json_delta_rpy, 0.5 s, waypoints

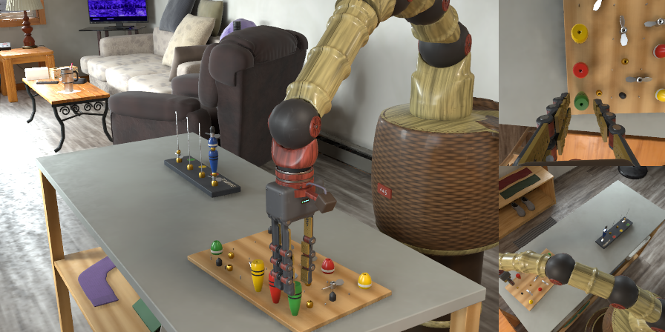R 688 433 88, 0 -1 -100, -97 -24 1, 38. Base. Camera 1149 1339 628, -37 -88 -31, -92 39 -3

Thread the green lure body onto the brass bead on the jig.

{"arm": {"position": {"x": -0.4, "y": -1.1, "z": -22.2}}}
